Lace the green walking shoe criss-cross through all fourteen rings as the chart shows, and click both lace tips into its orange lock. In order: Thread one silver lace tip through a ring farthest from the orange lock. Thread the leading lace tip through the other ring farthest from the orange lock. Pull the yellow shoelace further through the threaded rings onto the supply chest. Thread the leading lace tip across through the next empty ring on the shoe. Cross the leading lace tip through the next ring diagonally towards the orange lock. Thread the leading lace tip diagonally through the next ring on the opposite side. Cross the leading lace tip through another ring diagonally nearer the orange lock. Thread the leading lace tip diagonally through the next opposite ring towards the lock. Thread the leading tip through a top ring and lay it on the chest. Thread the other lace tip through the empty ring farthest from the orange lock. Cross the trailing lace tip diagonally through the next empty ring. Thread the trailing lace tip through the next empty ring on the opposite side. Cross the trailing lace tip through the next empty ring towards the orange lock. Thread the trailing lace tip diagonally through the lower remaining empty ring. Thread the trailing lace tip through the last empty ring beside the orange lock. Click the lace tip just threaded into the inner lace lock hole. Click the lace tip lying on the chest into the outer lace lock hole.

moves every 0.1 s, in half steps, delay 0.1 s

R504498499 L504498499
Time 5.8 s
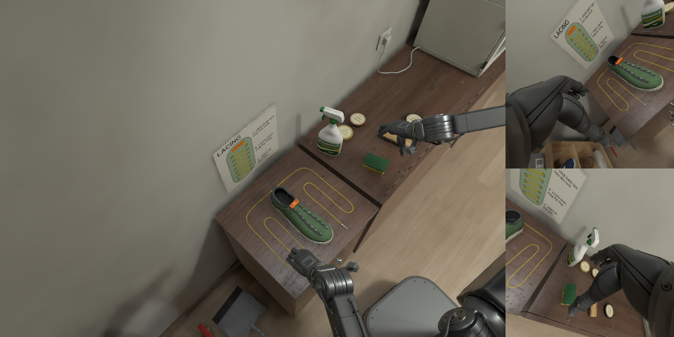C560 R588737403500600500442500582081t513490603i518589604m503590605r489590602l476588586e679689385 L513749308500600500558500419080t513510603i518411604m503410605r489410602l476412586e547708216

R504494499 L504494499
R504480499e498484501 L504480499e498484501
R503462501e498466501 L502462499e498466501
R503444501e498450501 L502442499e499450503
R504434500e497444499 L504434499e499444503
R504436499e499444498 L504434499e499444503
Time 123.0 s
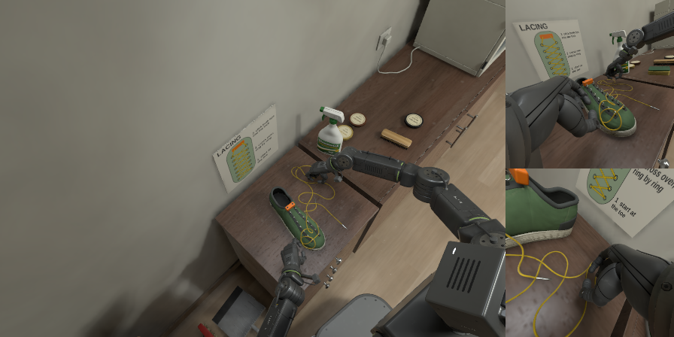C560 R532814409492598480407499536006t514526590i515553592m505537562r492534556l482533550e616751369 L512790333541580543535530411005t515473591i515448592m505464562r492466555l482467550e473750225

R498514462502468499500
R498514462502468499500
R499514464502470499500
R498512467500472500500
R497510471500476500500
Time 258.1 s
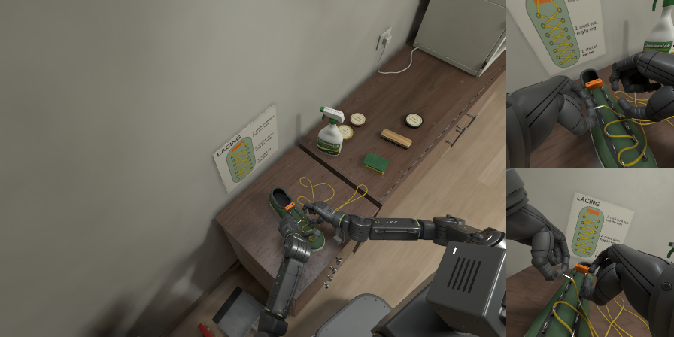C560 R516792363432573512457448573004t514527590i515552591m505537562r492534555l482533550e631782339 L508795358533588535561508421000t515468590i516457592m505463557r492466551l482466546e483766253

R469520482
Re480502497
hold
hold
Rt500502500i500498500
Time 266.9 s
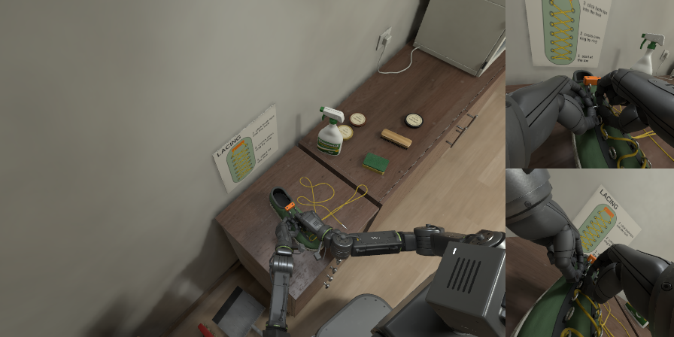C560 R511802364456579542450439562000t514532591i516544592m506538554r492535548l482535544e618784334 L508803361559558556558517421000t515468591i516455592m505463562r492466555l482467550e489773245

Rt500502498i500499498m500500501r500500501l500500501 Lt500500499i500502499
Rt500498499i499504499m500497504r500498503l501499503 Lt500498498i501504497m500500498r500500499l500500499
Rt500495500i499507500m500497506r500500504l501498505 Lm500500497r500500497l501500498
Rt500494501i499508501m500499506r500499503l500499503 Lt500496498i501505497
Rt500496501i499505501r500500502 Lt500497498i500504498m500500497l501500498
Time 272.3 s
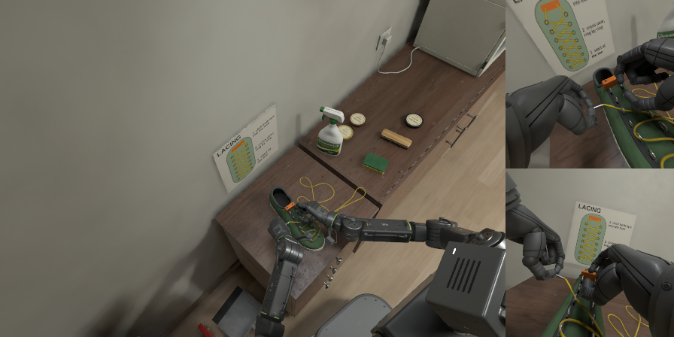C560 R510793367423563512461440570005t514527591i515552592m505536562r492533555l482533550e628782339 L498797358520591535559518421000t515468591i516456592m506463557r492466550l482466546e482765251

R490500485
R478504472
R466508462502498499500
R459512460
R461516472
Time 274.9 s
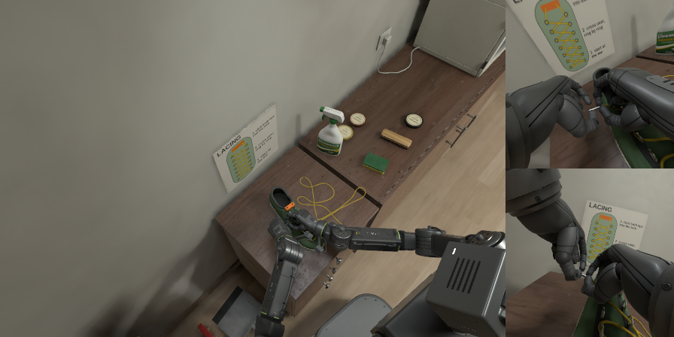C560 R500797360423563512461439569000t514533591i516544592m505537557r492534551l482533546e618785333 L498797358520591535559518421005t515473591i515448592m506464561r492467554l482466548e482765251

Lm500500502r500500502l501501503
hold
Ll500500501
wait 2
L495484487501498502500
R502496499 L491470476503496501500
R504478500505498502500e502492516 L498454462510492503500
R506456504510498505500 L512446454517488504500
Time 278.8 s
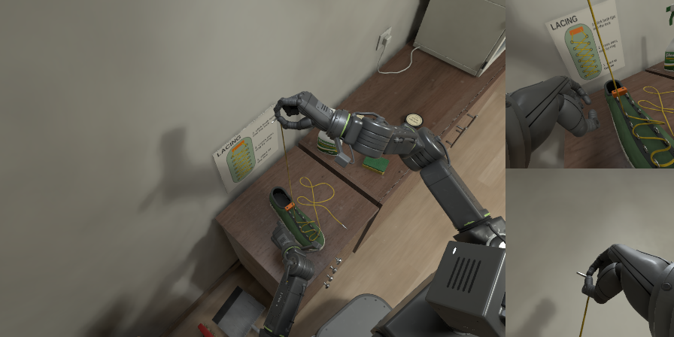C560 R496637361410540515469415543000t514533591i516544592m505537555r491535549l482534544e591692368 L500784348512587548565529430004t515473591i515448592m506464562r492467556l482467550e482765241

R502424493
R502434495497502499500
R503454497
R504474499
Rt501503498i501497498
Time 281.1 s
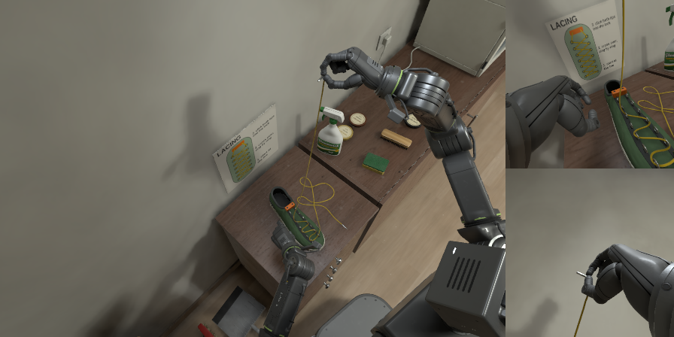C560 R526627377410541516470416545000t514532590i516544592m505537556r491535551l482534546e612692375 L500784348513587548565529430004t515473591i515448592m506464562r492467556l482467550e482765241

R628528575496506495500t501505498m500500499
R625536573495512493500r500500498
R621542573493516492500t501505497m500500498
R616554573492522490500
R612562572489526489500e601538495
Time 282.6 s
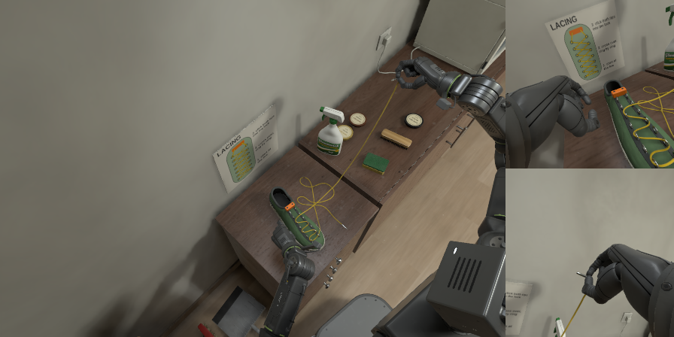C560 R578679414437570533476442578000t514533590i516544592m505537554r492535549l482534544e664715368 L500784348512587548565529430004t515473591i515448592m506464562r492467556l482467550e482765241

R467642487474496482500
R464640486476494483500
R462642485474494484500
R462642485477494485500
R459642484477494485500t501504498
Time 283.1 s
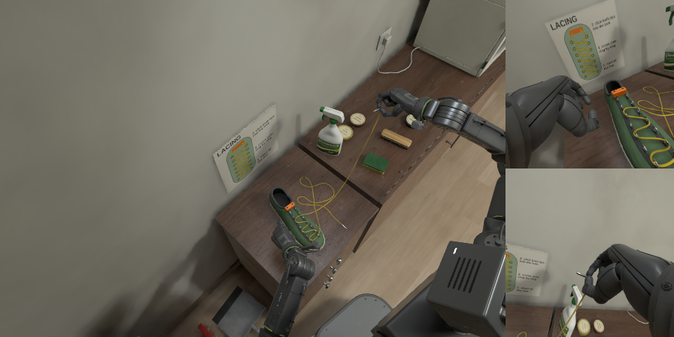C560 R571708411445581518468459585000t514533590i516544592m505537554r492535549l482534544e666721366 L500784348512587548565529430004t515473591i515448592m506464562r492467556l482467550e482765241

R460640481480494486500
R459640477480492488500t501503499i501497498m500500501e486534503
R459640477483492489500r500500501e486534503
R458640476486492491500m500500502l500500501e480540504
R457640474488490492500
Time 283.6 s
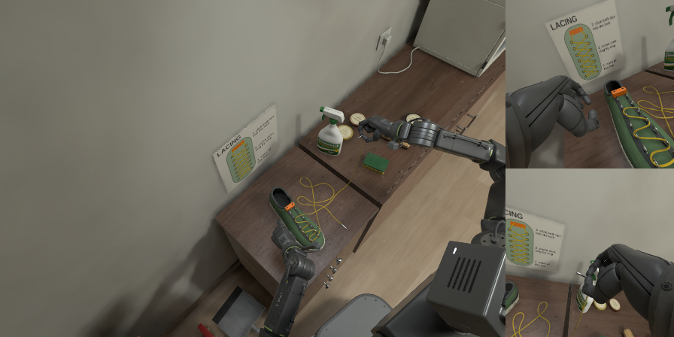C560 R563734408450587506462472588000t514533590i516544592m505537555r492535549l482534544e665726367 L500784348512587548565529430004t515473591i515448592m506464562r492467556l482467550e482765241

R456640470489490494500
R455640468492488497500
R455638466493488498500
R456638464495488498500
R453636463494488500500
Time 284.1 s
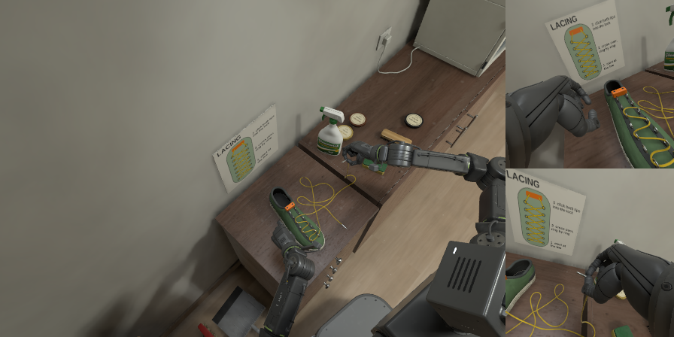C560 R553766402453588495453480586000t514533591i516544592m505537556r492535550l482534545e659739367 L500784348512587548565529430004t515473591i515448592m506464562r492467556l482467550e482765241

R450634460494488502500 L502498499
R440626451490486506500t500504498r500500501 L505500507506500504500
R430614442485486512500i500496498e447568486 L510500515510500509500
R420600433479484519500t501505497m500500499r500500499 L517502528519500516500
R411586427477484524500i501495497l501500499 L523500536523502521500
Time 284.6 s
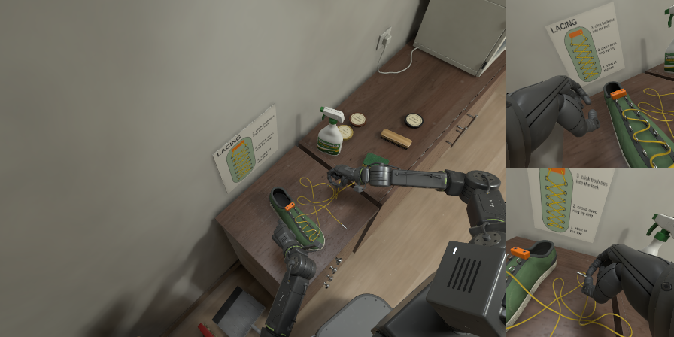C560 R540791392450585483446484583000t513533590i516544592m505537556r492535550l482534545e649754364 L501784351509585552564535432004t515473591i515448592m506464562r492467556l482467550e484768242

R411568425477486524500m500500498 L528502543528502523500
R414552428481488518500 L531502546529504525500
R425534439488494513500 L536514548528502523500e550538528
R435520450 L538528547526502522500
R447512458497500503500 L539540540
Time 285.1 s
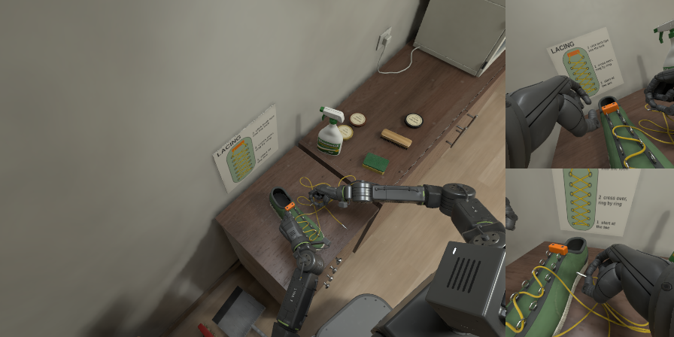C560 R523802379442576470442487580000t514533590i517544592m505537554r492535549l482534544e636764360 L506786361497574567556557440004t515473591i515448592m506464562r492467556l482467550e493775247

R456508466t501503498i500497498 L535544529510502509500
R472504477m500500501 L524532517
Rm500500502r500500501l500500501 L513518506
Rt500503499
Rm500500502
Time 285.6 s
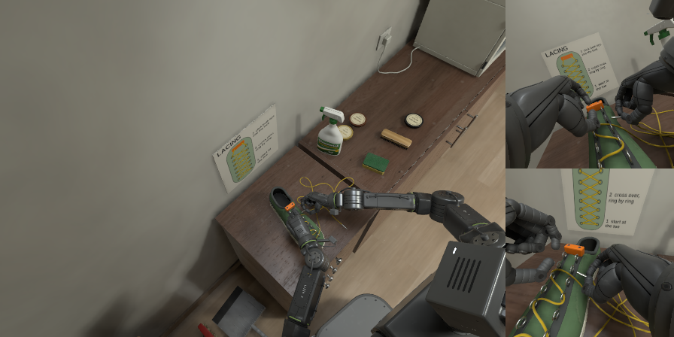C560 R518803375442575469442487580000t514532590i516544592m505537556r492535550l482534545e631768357 L511792365495571570553561442004t515473591i515448592m506464562r492467556l482467550e499779249

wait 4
R499498498 L499498498
hold
hold
R497498497498502501500 L499500498497498497500
R496496495498504501500 L498502501493496494500
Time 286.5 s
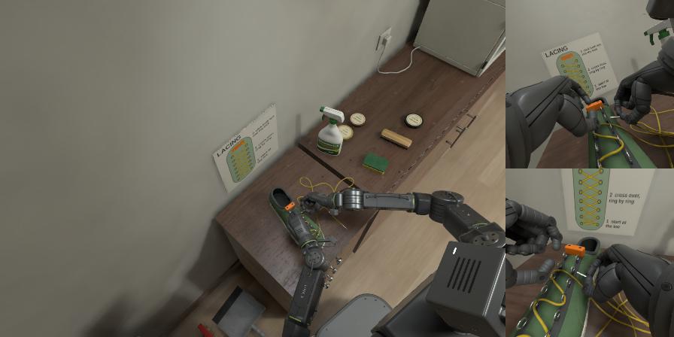C560 R517803375441575469442487580000t514533590i516544592m505537557r492535550l482534545e631768357 L511792365495571570553561442004t515473591i515448592m506464562r492467556l482467550e499779250

R493496494496506501500 L499506503490494491500
R493496492 L500510504487494490500
R489494489 L498512505485492489500
R488492485 L498512505484492487500
R485490484 L500510504485494489500
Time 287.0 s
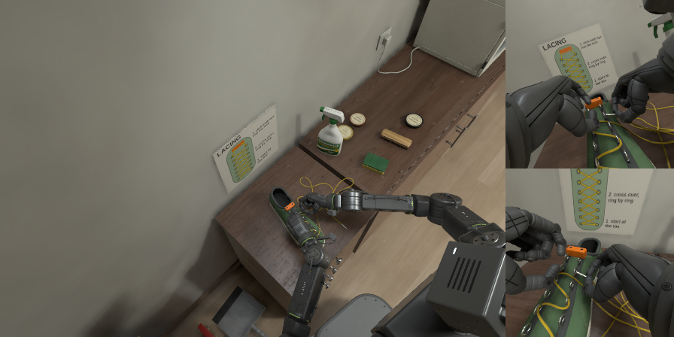C560 R515802373440574470444488582000t514533590i516544592m505537557r492535550l482534545e629770356 L510794366497577564559553440004t515473591i515448592m506464562r492467556l482467550e499779253

R485490484 L501508502487496490500
R489492487
R493494492 L499502498497498497500
hold
hold
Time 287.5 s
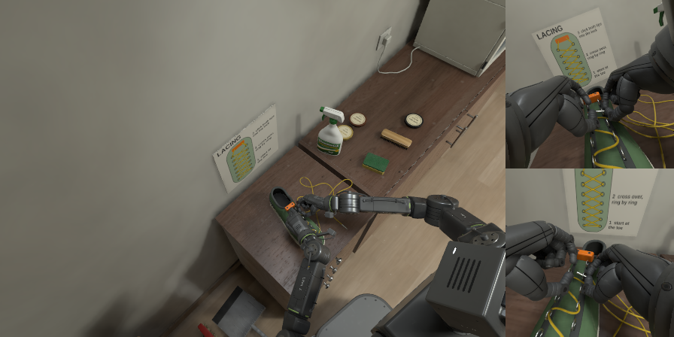C560 R513801371440574470444488582000t514533590i516544592m505537557r492535550l482534545e627771355 L510796366499581559563546438004t515473591i515448592m506464562r492467556l482467550e499779255

hold
L501506504
L502514510
L501520514
L501522514e506500515
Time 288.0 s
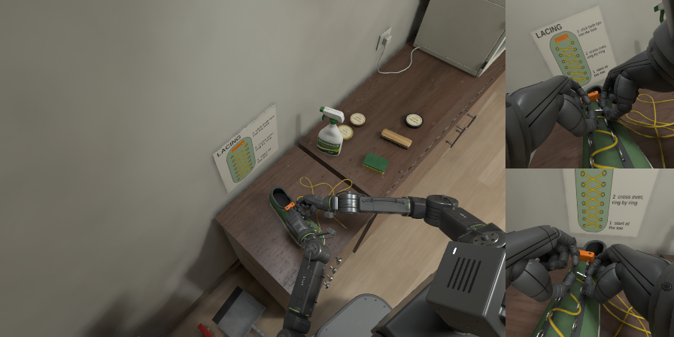C560 R513801371440574470444488582000t514533590i516544592m505537557r492535550l482534545e627771355 L510798368499581559564546438004t515473591i515448592m506464562r492467556l482467550e500779256

L500516511
L500508504
hold
Lt500498500i500503500
Lt499495500i500506500
hold
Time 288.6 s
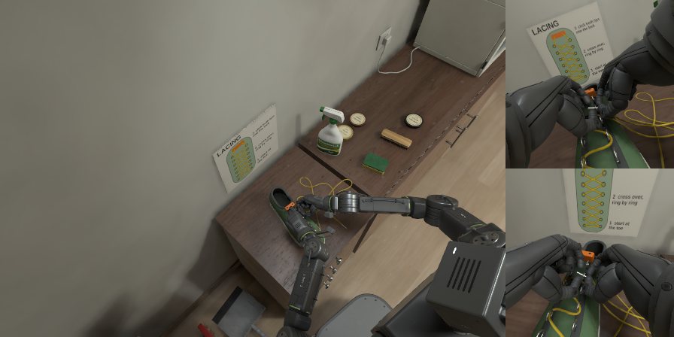C560 R513801371440574470444488582000t514533590i516544592m505537557r492535550l482534545e627771355 L510800369499581559564546438003t515472591i515449592m506464562r492467556l482467550e501779257

Lt500496500i501506500
Lt500497500i501506499
Lt500499500
Lt500499498i500502498r500500499
Lt501497497i500503497m500500497r500500498l501500498
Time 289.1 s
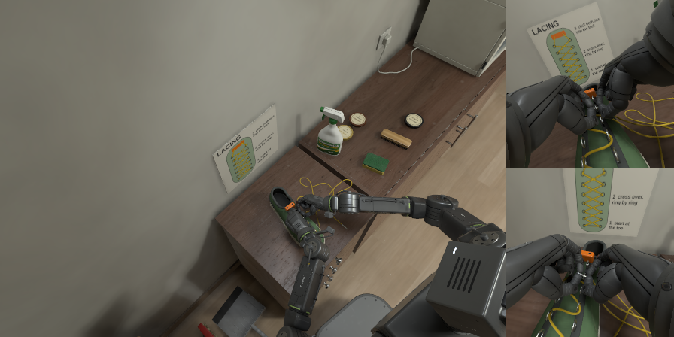C560 R513801371440574470444488582000t514533590i516544592m505537557r492535550l482534545e627771355 L510800369499581559564546438000t514468591i516456592m506464562r492467556l482467550e501779257

Rt501502499i500498499 Lr500500497
Rt500501500i500499500 Li500502499
Rt500499500i500501500 Lt501496499m500500497r500500498l500500498
Rt500498500i500502500 Lr500500498l500500498
Rt500497500i500503500
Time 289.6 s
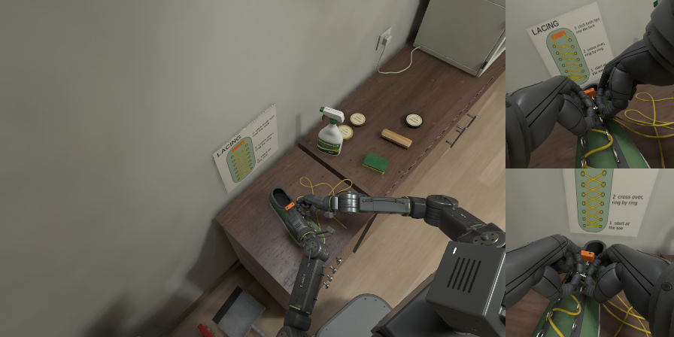C560 R513801371440574470444488582000t514532591i516545592m505537557r492535550l482534545e627771355 L510800369499581559564546438000t514468590i516456592m506463558r492467552l482467547e501779257

Rt500497500i500503500 Li501503499m500500498r499499498l500499499
Rt500495500i499507500m500500501r500500501l500500501
Rt501497500i499507500m500500503r500499502l500499502
Rm500500504r500498503l500499503 Lt500496498i500504498r500499499l500500499
Ri500501500m500500504
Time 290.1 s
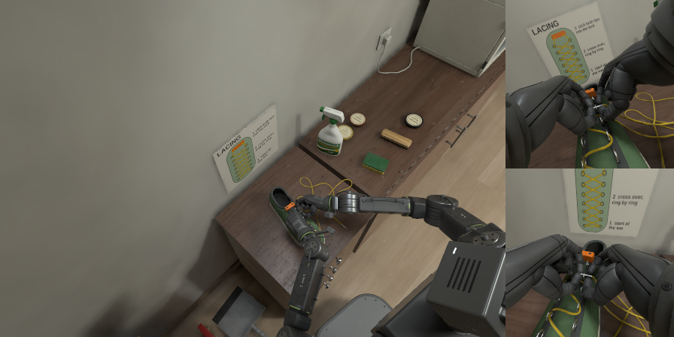C560 R513801371440574470444488582005t514527591i515552592m505537559r492534551l482534547e627771355 L510800369499581559564546438000t515467591i516456592m506463556r491466550l482466545e501779257

R502498499r500499502l501499502
R509490501498500501500i500499500r500500502l500500501 L501498497496502501500t501496498
R515482505497500503500l500500501 L499496498491506506500m500499499
R518478508494500507500l500500501 L497494499485510510500
R516482509494500511500r500501501 L497492499478512515500
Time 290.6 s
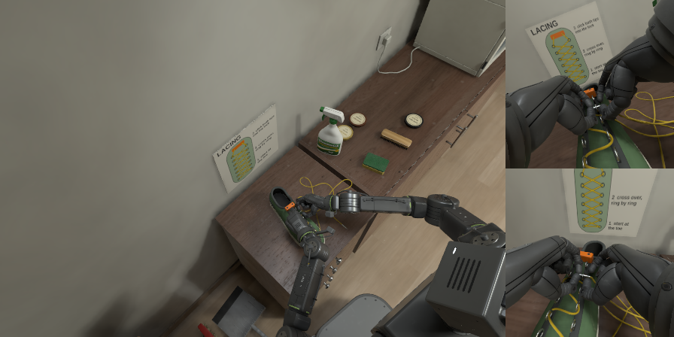C560 R514799372439573469444489582005t515527591i515552592m505537562r492533555l482533549e629770356 L510800369499582557562545436000t514467591i516456592m506463555r492465549l482466545e499778258

R514486508492500514500 L497492497474514517500
R513488506491500514500 L497492497472514517500
R513488506489500515500 L497492499472516517500
R512488504489500515500 L496490500471516518500
R510490505489500515500 L496490501471514520500
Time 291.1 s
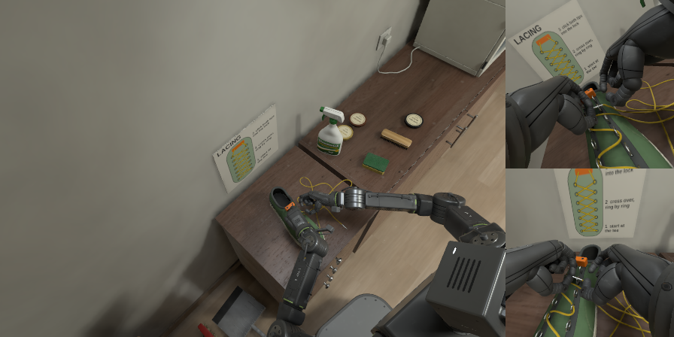C560 R517796373433565465445489583005t515527591i515552592m505537562r492534555l482533550e633769356 L509799369493591542550539423000t514467591i516456592m506462555r492465549l482466545e494772262

R510490505492500512500 L496488500472514517500i501505497r500499499
R507494502495500509500 L494488500478512515500l500500499
L491486499483508511500m500500499
R501498497 L491488499e486480514
hold
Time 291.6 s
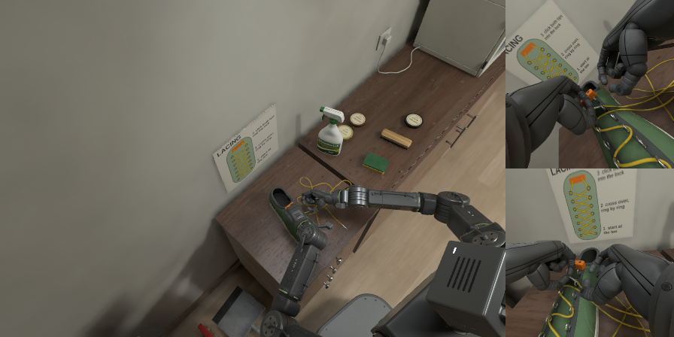C560 R518795374429559462446489583005t515527591i515552592m505537562r492534555l482533550e635768356 L508797369486595528539531413000t514468591i516456592m506462554r492464549l482466544e491768267

hold
hold
hold
hold
R501484497 L502502495
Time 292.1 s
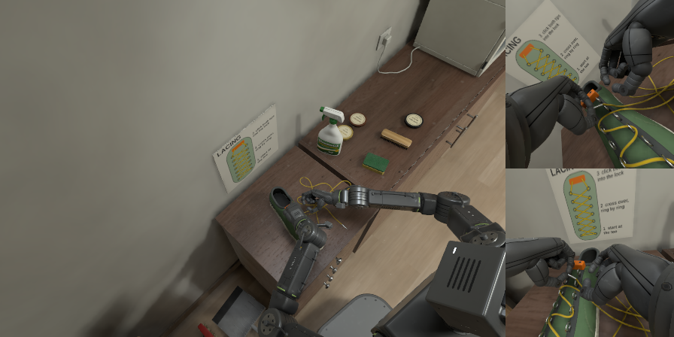C560 R518795374429559462446489583005t515527591i515552592m505537562r492534555l482533550e635768356 L507796369485595527539530413000t514468591i516456592m506462554r492464549l482466544e490767268

R501472497 L503504492503502501500
R499466496509504501500 L501500491t501497498i501503498m500500501
R496470495518506502500 L495494493r500501501l501500501
R493478494527508502500 L490488495m500501502
R492486497529508504500e489528472 L488484496r500501502l501500502
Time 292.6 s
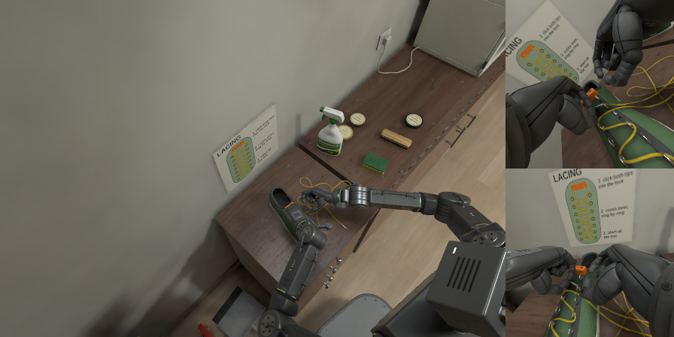C560 R518791374428560465447486584005t515527591i515552592m505537562r492534555l482533550e635769355 L507797368485595528538531413000t515468591i516456592m506462555r492464549l482466544e490767266

R492492497532510505500e489530468 L488484496501498497500t500497499m500500502
R492492497532510505500e488532464 L487484494502496493500
R491492495532510505500 L486486492502494482500
R491494495532510505500 L486486491504492473500
R491496495534508504500 L486488491504490466500
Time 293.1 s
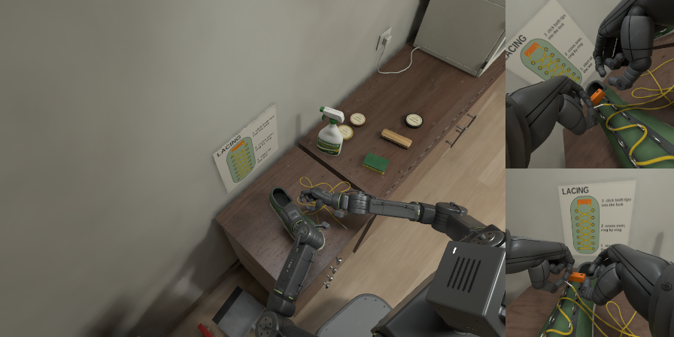C560 R516788374425564485453465581005t515527591i515552592m505537562r492534555l482533550e633776347 L504794367490595528542530414000t515468591i516456592m506463557r492465551l482466546e488766265

R492496497534508504500 L487488490505488464500
R492494497532510505500 L488488492505488464500
R492496497529510504500 L486488492505488464500
R494496496525508503500 L488490492505488468500
R494498496520506503500 L491492493505490474500
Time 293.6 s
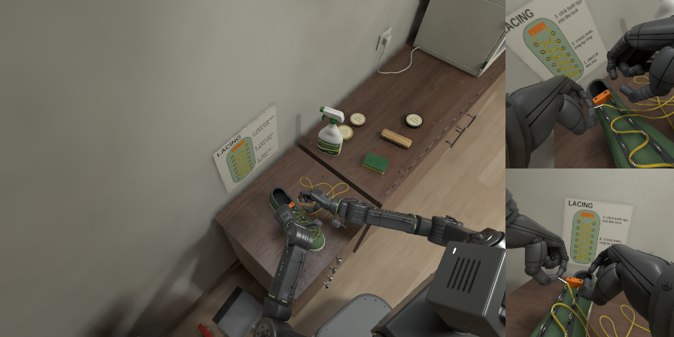C560 R514788375423564503459446574005t515527591i515552592m505537562r492534555l482533550e629782338 L502792366511594531555520419000t515468591i516456592m506463557r492465551l482466546e487766261

R497498497513504501500
R499498498
hold
L501498497
hold
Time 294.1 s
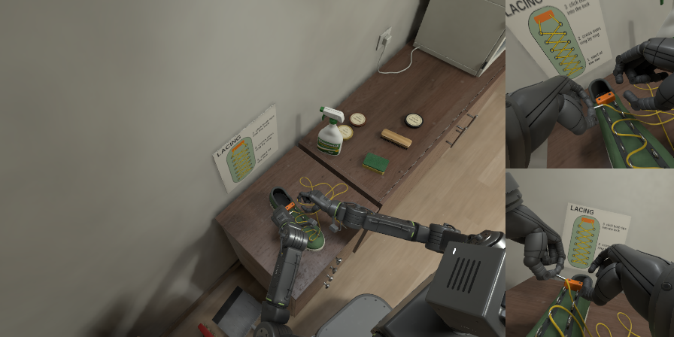C560 R513788375423563510461441570005t515527591i515552592m505537562r492534555l482533550e628784335 L501791366519593533559516421000t515468591i516456592m506463557r492465551l482466546e487767260

Lt500496498
R494500491 Lm500500499r500500499
R485502478
R472506468 Ll500500499
R462510459498500501500
R460514464
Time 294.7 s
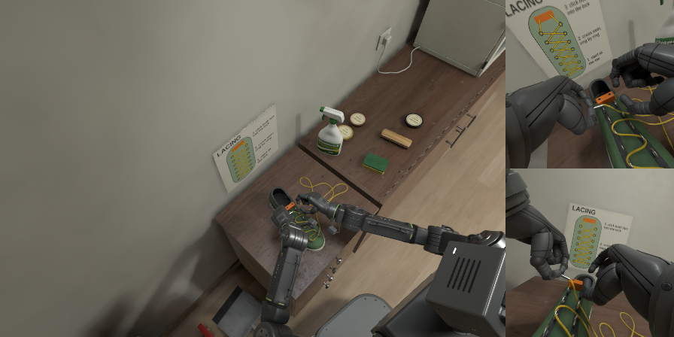C560 R510788372423563510461441571005t515527591i515552592m505537562r492534555l482533550e625786332 L501791365519593533559516421000t515468591i516456592m506463556r492465550l482466545e486767260

R463516476
R474514489
R486510497
hold
hold
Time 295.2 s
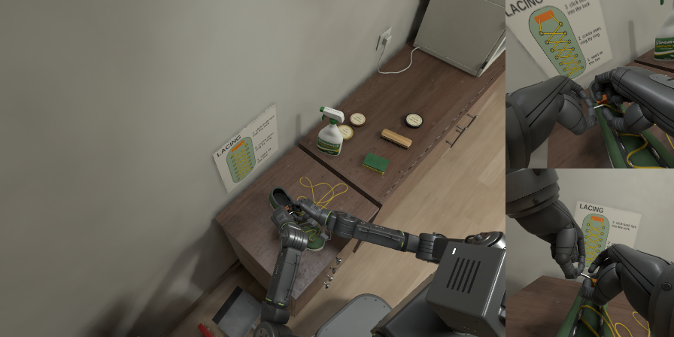C560 R504791368423563509461441571005t515527591i515552592m505537562r492534555l482533550e619787328 L501791365519593533559516421000t515468591i516456592m506463556r492465550l482466545e486767260

Rt500504500i500495500
hold
Rt500504500i500494500
Rt500503500i501494500
Rt500503500i501494499
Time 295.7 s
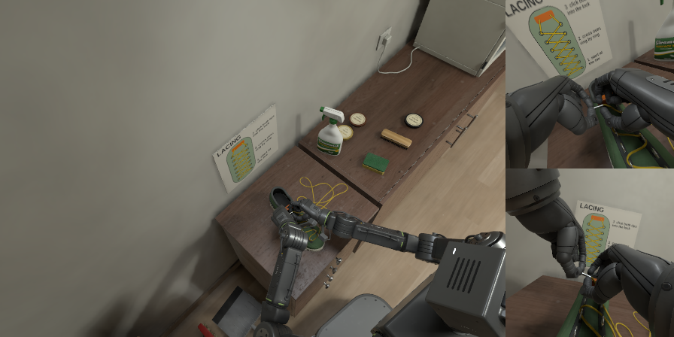C560 R504791368423563509461441571000t515531591i515547592m505537562r492534555l482533550e619787328 L501791365519593533559516421000t515468591i516456592m506463556r492465550l482466545e486767260

Rt500503500
Rt500500499i500498499 Lt500498499i500502499
Rt501503497i501495497m500500499r500500499l500500499 Lt501500500i500501500
Rt500504497i501494497m500500497r500500497l501500498 Lt500501500i500499500
Lt500502500i500498500
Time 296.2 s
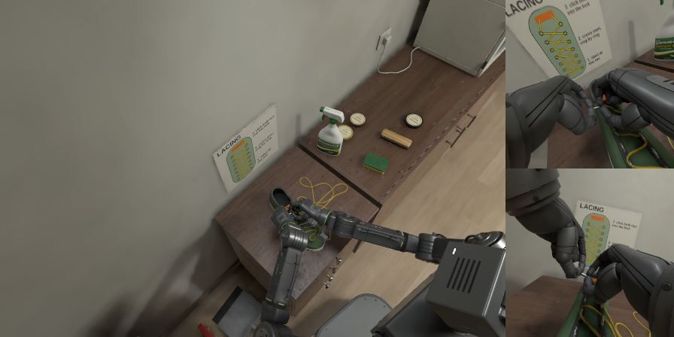C560 R504791368423563509461441571000t515532590i516544592m505537561r492534555l482533550e619787328 L501791365519593533559516421000t515468591i516456592m506463556r492465550l482466545e486767260

Rt500504498m500500497l501500498 Lt500503500i500497500
Ri501496497m500500497r500500498l500500498 Lt500503500i500496500
Rt501503499i501497498r500500498 Lt500505500i499493500m500500502r500500502l500500501
Rt500503499l500501499 Lt500503500m500501504r500500503l500501503
Rr500501499l500501499 Lt500501500m499500505
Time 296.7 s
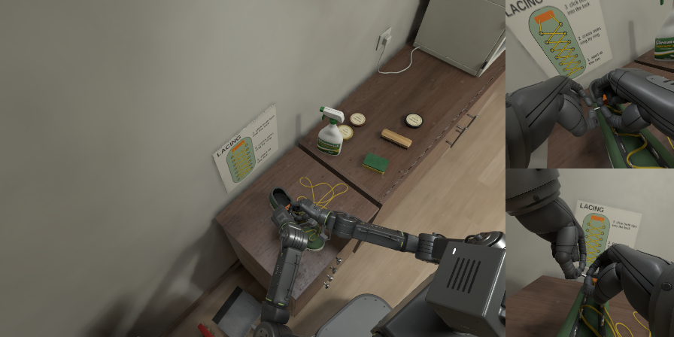C560 R504791368423563509461441571000t515532590i516543592m506537557r492534552l482533547e619787328 L501791365519593533559516421002t515472591i516452592m506463556r492465550l482466545e486767260

Lm499500504r500500503l500501503
L498494494501500497500i500500499
L489484487503500497500
R502498499502502499500 L485484482508502493500m500500501r500500501l500500501
R502498499505506496500 L486490486515502488500
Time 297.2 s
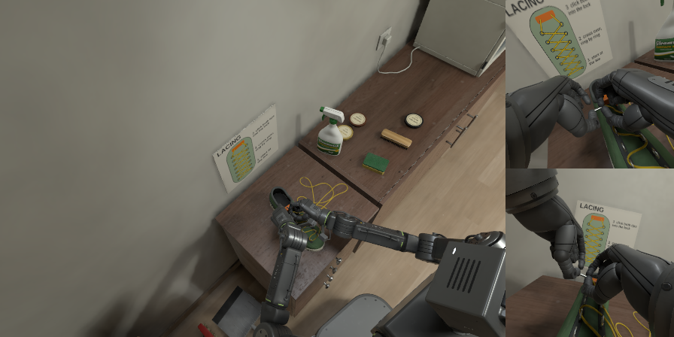C560 R504791368423563509461441571000t514532590i517543592m506537557r492535551l482534546e619787328 L500789364520592534559516421005t515473591i515448591m505463562r492466554l482467549e485766258

R504496500507508491500 L493500492520502486500r500500501
R504496500508510488500 L497508497523502482500r500501501e500508468
R505496502508512486500 L497510499525502482500
R505498502509512486500e490500495 L500512500525504482500
R507498502509512486500 L500512500524504480500
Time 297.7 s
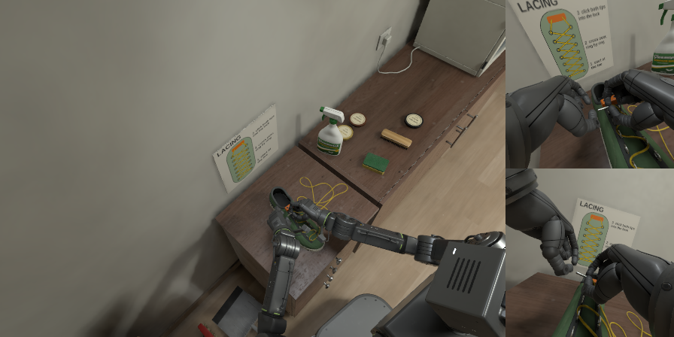C560 R505791369428567517461441571000t514532590i517543592m506537557r492535551l482534546e617787326 L499790364530584545560520423005t515473591i515448591m505463562r492466555l482467550e485768251

R506498500509512486500 L500512500524502480500
R504498500509512486500 L499512498524502480500
R504498500509512486500e487498501 L499512498525502482500
R505498502511512485500e488496509 L498512501525502482500
R505498502511512485500e490496513 L498512501525502482500
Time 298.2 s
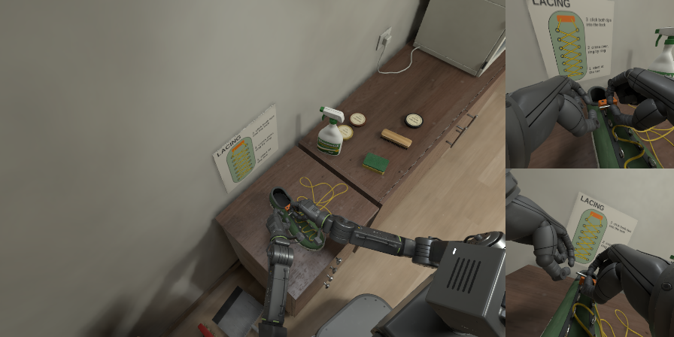C560 R506791369437573527461440570000t514532590i517543592m506537557r492535551l482534546e615787326 L499792364542570558561525425005t515473591i515448591m505463562r492467555l482467550e487771246

R505498502511512485500e488494513 L499512503525502482500
R507498502509512486500e488494513 L500514500525504482500
R504498500509512486500e487492516 L500512500524504480500
R505498502509512486500 L500512500524502480500
R504498500509512486500e485494512 L500512500523502482500
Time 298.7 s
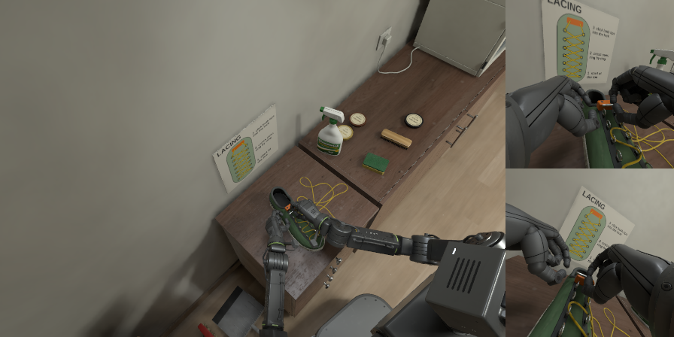C560 R507791370446576536461439569000t514532590i517543592m506537557r492535551l482534546e613786328 L498794365551555566563528428005t515473591i515448591m505463562r492467555l482467550e488772245

R505496502510512487500 L501512502519502484500
R505496502510512487500 L501508502515502488500
R505498502509512486500
R504498500509512486500
R504498500509512486500 L504500499502500499500
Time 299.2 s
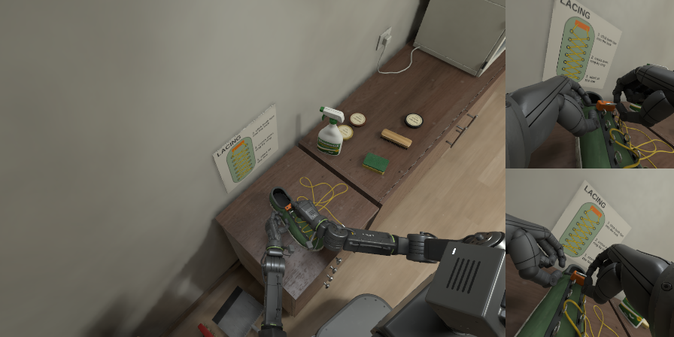C560 R508791371459578546460439568000t514532590i517543592m506537557r492535551l482534546e609785328 L498796366557540571565530431005t515473591i515448591m505463562r492467555l482467550e488772246

R504498500511512485500
R505498502511512485500
R505498502509512486500 L502498499
R505498502509512486500
R507500502509512486500
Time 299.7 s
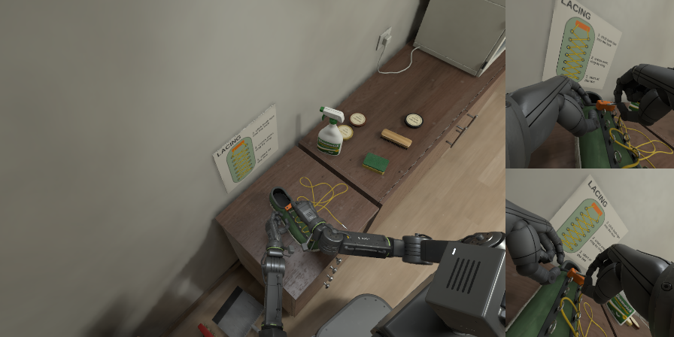C560 R509791372471578555460438567000t514532590i517543592m506537557r492535551l482534546e605785327 L498796366557540572565531431005t515473591i515448591m505463562r492467555l482467550e488772246

R504498500509512486500
R504506500510510487500e482498486
R504516500506508489500
R504520500504506494500
R504516500
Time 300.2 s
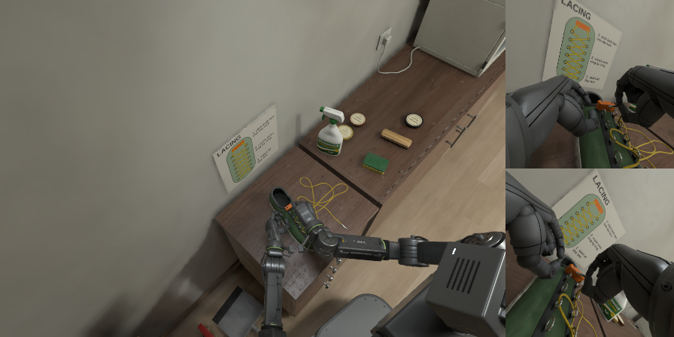C560 R509792372482577561459438567000t514532590i517543592m506537557r492535551l482534546e603785325 L498796366557540572565530431005t515473591i515448591m505463562r492467555l482467550e488772246

hold
R502502499502500499500
hold
hold
hold
